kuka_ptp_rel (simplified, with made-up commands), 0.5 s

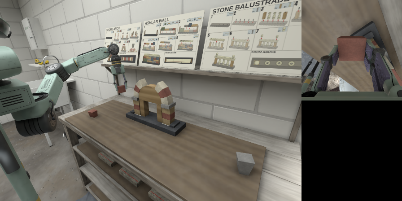R joints -57 112 75 86 -120 -102 88, 727 58 224, -4 -14 -99, 82 -57 4, 49. Torso joints 600. Base. Camera 125 -730 498, 70 61 -37, 64 -77 -7

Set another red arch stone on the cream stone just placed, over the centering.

PTP_REL {A1 11.94, A2 5.30, A3 -2.52, A4 -11.54, A5 -5.69, A6 -3.27, A7 -19.61}
GRIP(42.6)
